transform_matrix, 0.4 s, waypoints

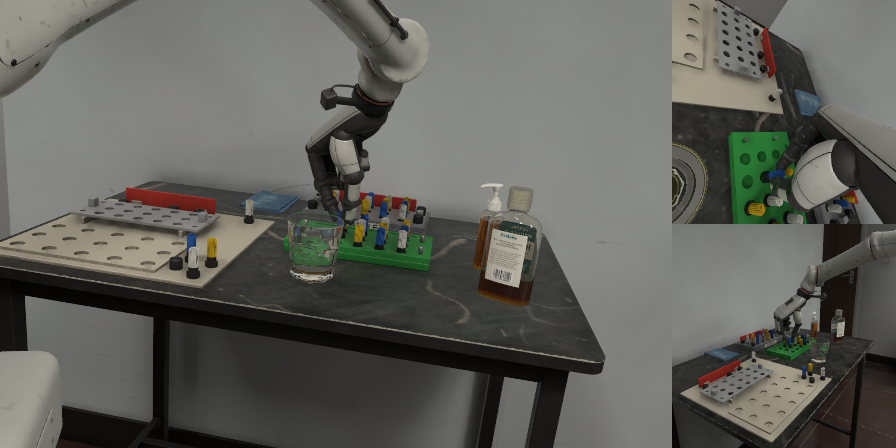R 689 -458 815, -2 -19 -98, 90 42 -10, 1, tips 21 49 176, 23 80 178, 9 62 99, -14 58 88, -31 57 80. Base. Camera -288 -203 1078, 93 -24 -27, -22 -97 9
matrix: -0.430 0.903 -0.023 0.689 0.889 0.419 -0.186 -0.458 -0.158 -0.100 -0.982 0.815; gripper: 0.001; thumb: 0.021 0.049 0.176; index: 0.023 0.080 0.178; middle: 0.009 0.062 0.099; ring: -0.014 0.058 0.088; little: -0.031 0.057 0.080
base: 0.000 0.000 0.000

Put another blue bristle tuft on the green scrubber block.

matrix: -0.408 0.909 0.083 0.685 0.877 0.415 -0.240 -0.457 -0.253 -0.025 -0.967 0.810; gripper: 0.000; thumb: 0.022 0.052 0.176; index: 0.023 0.077 0.178; middle: 0.009 0.062 0.100; little: -0.030 0.057 0.080
